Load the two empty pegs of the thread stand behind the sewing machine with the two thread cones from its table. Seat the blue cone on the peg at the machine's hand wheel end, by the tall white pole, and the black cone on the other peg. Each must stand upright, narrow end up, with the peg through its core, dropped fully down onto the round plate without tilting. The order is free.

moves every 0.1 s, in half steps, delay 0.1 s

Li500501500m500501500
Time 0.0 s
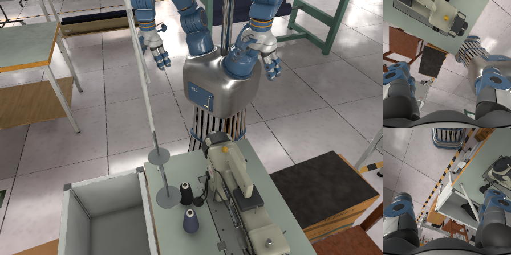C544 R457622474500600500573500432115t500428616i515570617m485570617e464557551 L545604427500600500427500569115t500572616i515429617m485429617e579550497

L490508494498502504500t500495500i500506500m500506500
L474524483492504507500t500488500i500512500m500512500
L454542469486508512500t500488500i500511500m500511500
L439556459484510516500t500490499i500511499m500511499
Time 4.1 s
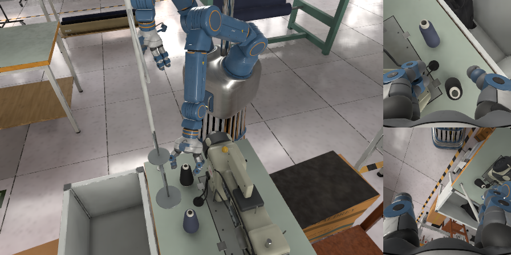C544 R456622474500600500573500432115t500428616i515570617m485570617e464557551 L487691400482579442404500529066t500545616i515457617m485457617e509581474

L489444564492512502500t500493499i500505500m500505500e498448564
L488448567490508503500t500502500i500499500m500499500
L490450571489504504500
L492456574487500505500i500498500m500498500
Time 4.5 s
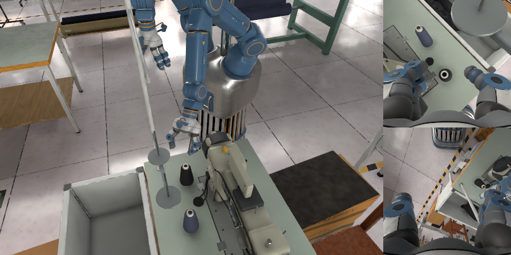C544 R456622474500600500573500432115t500428616i515570617m485570617e464557550 L485679414475575439407500537059t500541616i515460617m485460617e508571489

L491464577482498506500
L491478577479492508500
L495490572477486509500
L498502552478486506500e443546602
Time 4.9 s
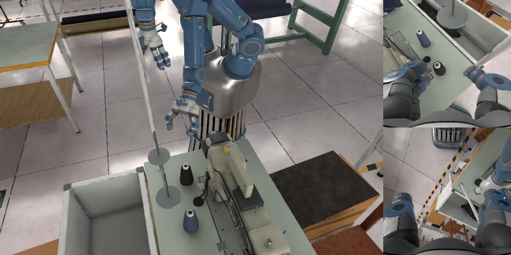C544 R457622474500600500573500432115t500428616i515570617m485570617e464557550 L483672431474564428406500533062t500543616i515458617m485459617e500571511

L498512533481488504500e449554580
L499520519484488505500e454560561
L501530509484486505500
L498546497481482504500
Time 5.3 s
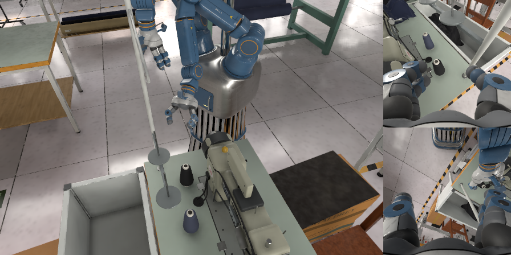C544 R457622474500600500573500432115t500428616i515570617m485570617e464557551 L483675438480552417403500524062t500543616i515458617m485458617e489584526

L496562486479480503500
L497572474483482503500
L498574460485484502500e464622502
L499572450487486501500e473614490
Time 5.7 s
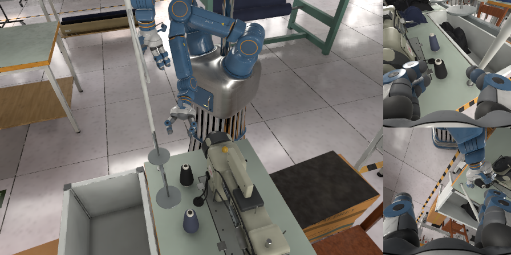C544 R456622474500600500573500432115t500428616i515570617m485570617e464557551 L482689434491540409401500510062t500543616i515458617m485458617e479611531

L498568448491488501500e483598475
L497564446494490501500e490588462
L496560449494494501500
L499538466
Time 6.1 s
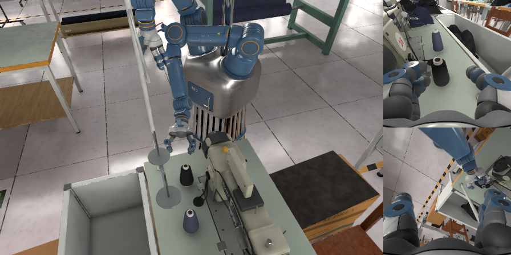C544 R456622474500600500573500432115t500428616i515570617m485570617e464557551 L481704422499533406400500501062t500543616i515458617m485458617e477631524

L503514485
L516518484500500500500e500500463
L530534471e502512436
L527540466e505518437
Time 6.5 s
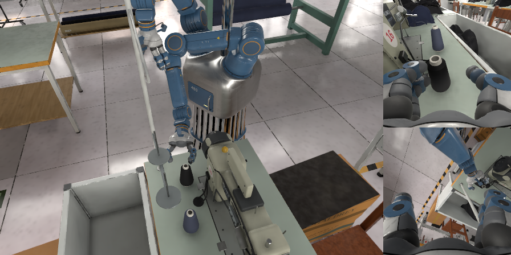C544 R456622475500600500573500432115t500428616i515570617m485570617e464557551 L484711416499532405400500500062t500543616i515458617m485458617e477634515

L520538470500500500500e507518445
L513530479e507518457
L506520487e506516474
L501510495e503510489
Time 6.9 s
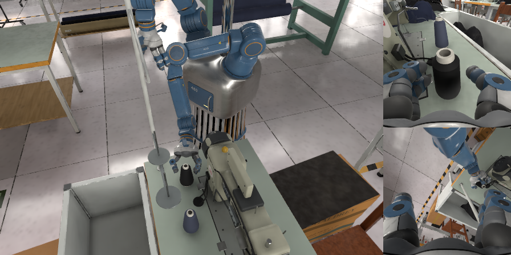C544 R456622474500600500573500432115t500428616i515570617m485570617e464558551 L487718410500532405400500500062t500543616i515458617m485458617e478638505

Le501504502
L500500500
hold
Lt500497500i500503500m500503500
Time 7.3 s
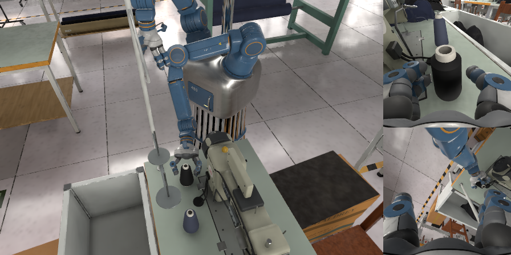C544 R457622474500600500573500432115t500428616i515570617m485570617e464557550 L487719410499532405400500501062t500543616i515458617m485458617e478639505

Lt500495500i500505500m500505500
hold
Lt500495500i500505500m500505500
Lt500495500i500505500m500505500
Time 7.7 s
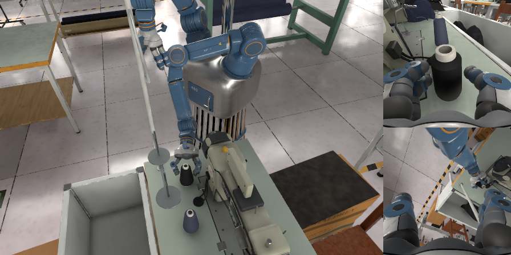C544 R456622474500600500573500432115t500428616i515570617m485570617e464557550 L487719410499532405400500501054t500539616i515463617m485463617e478639506

Lt500495500i500505500m500505500
Lt500495500i500505500m500505500
Lt500495500i500505500m500505500
Lt500499500i500505500m500499500
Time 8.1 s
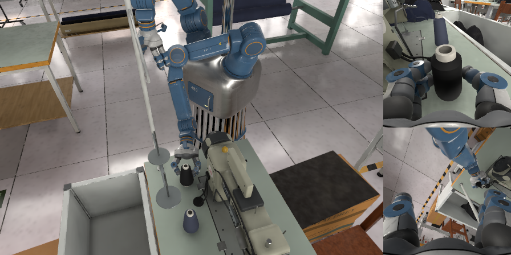C544 R456622474500600500573500432115t500428616i515570617m485570617e464557550 L487719410499532405400500501044t500534616i515468617m485467618e478639506

Lt500501500i500505500m500499500
Li500505500
Lt500495498i500502499m500505499
Lt500486495i500507497m500511497
Lt500480491i500513494m500516494
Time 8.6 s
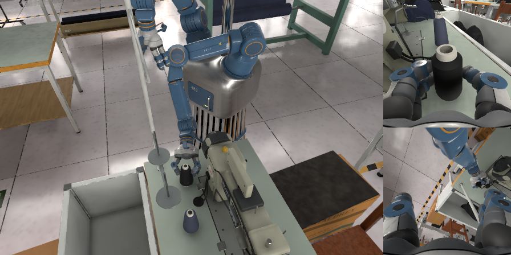C544 R457622474500600500573500432115t500428616i515570617m485570617e464557551 L487719410499532405400500501043t500534616i515471617m485467617e478639506

Lt500480491i500515494m500516494
Lt500481492
hold
hold
L501496502
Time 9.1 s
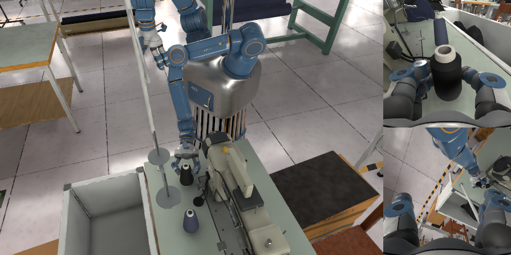C544 R456622474500600500573500432115t500428616i515570617m485570617e464557551 L487719410499532405400500501040t500532615i515471617m485468617e478639505

L500490504
L496476516500502500500
L490462534500506500500
L482448557500510500500
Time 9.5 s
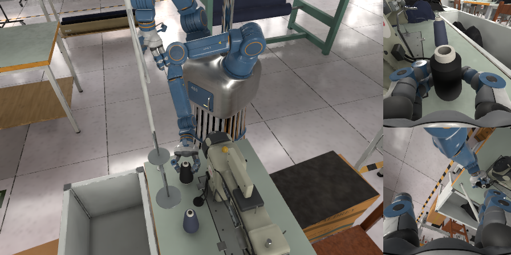C544 R456622474500600500573500432115t500428616i515570617m485570617e464557551 L486715414497532405400500503040t500531615i515471617m485468617e477634509

L477436576500512500500
L476430583500512500500e499432579
L479426579498514501500
L479420572500514500500
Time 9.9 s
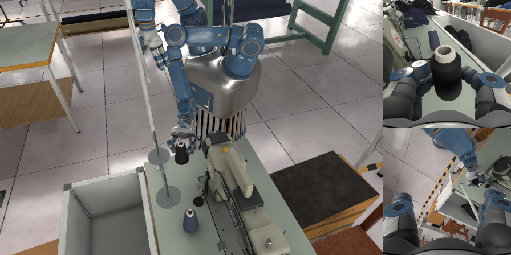C544 R456622474500600500573500432115t500428616i515570617m485570617e464558551 L481700431488532406401500513040t500531615i515471617m484468617e477619525

L484412560500514500500
L490404538500514500500e529412546
L498398513498512501500e533410525
L507398484498508501500
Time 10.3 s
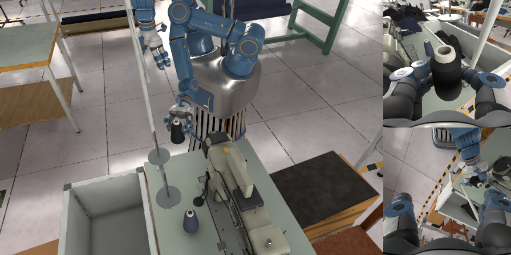C544 R456622474500600500573500432115t500428616i515570617m485570617e464557551 L479679440478532408403500523040t500531615i515471617m484468617e483599534

L514402460500504500500
L518408443499502498500
L519414433e540428449
L520420426e540438445
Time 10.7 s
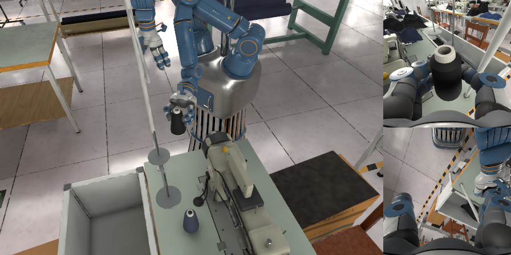C544 R457622474500600500573500432115t500428616i515570617m485570617e464557551 L482659428476532408403500525039t500531615i515471617m484468617e492580525

L518424420e543446443
L518430416e543454443
L517432414e541462444
L516436412e539470443
